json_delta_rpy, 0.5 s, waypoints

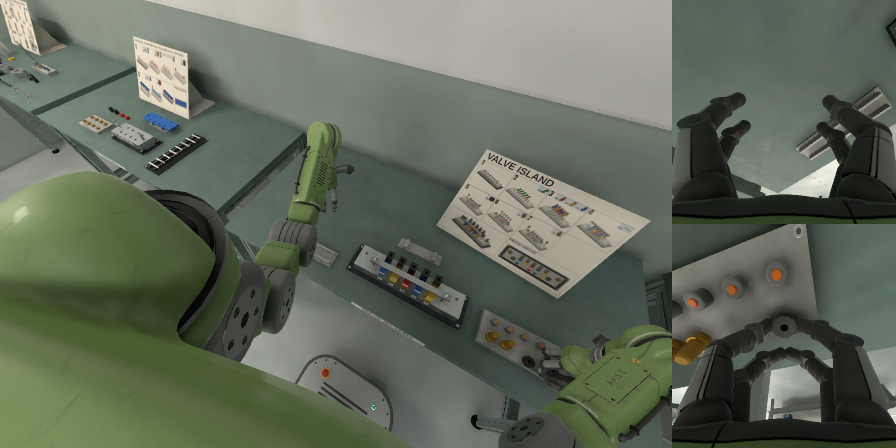R 414 -410 33, -10 3 -99, -26 -97 0, 21, tips 18 -18 146, 18 19 146, -18 7 142, -18 -5 141. L 572 364 100, 0 0 -100, -76 -65 0, 85, tips 18 50 146, 18 -51 147, -18 -50 147, -18 50 147. Base. Camera 96 37 772, 49 30 -82, 52 -86 0

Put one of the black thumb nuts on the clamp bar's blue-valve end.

{"right": {"position": {"x": 1.3, "y": 22.6, "z": 35.2}, "grip": 0.06, "thumb": {"thumb_x": 0.0, "thumb_y": 5.4, "thumb_z": -1.2}, "index": {"index_x": 0.0, "index_y": -8.7, "index_z": -2.0}, "middle": {"middle_x": 0.0, "middle_y": 5.1, "middle_z": 3.1}, "ring": {"ring_x": 0.0, "ring_y": -5.0, "ring_z": 3.1}}, "left": {"position": {"x": 0.1, "y": -0.1, "z": 0.0}, "grip": 0.68, "thumb": {"thumb_x": 0.0, "thumb_y": 0.1, "thumb_z": 0.0}, "index": {"index_x": 0.0, "index_y": -0.3, "index_z": 0.0}, "middle": {"middle_x": 0.0, "middle_y": 0.5, "middle_z": 0.2}, "ring": {"ring_x": 0.0, "ring_y": -0.3, "ring_z": -0.1}}}
